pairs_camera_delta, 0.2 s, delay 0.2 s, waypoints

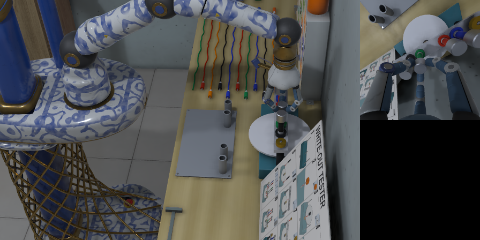R 291 -42 1631, 8 73 68, 93 -30 22, 26, tips 0 -20 146, 19 11 147, -17 12 147. Base. Camera 1302, -7 -73 -68

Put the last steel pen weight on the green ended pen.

position x=+0 y=+0 z=+1 rotation rx=-0.5 ry=-0.4 rz=-0.2 grip=+12 thumb thumb_x=+0 thumb_y=-7 thumb_z=+0 index index_x=+4 index_y=+3 index_z=+0 middle middle_x=-6 middle_y=+2 middle_z=+0 | base forward=+0 left=+0 turn_left=+0.0
